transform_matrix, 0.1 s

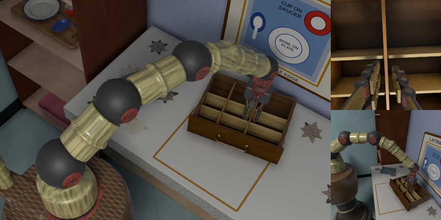R 699 -346 71, -1 -1 -100, 7 -100 1, 22. Base. Camera -356 -478 1471, 53 25 -81, 46 -88 3
matrix: 0.997 0.072 -0.013 0.699 0.072 -0.997 -0.011 -0.346 -0.014 0.010 -1.000 0.071; gripper: 0.022
base: 0.000 0.000 0.000

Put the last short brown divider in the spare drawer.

matrix: 0.997 0.072 -0.014 0.699 0.072 -0.997 -0.011 -0.347 -0.014 0.010 -1.000 0.082; gripper: 0.062
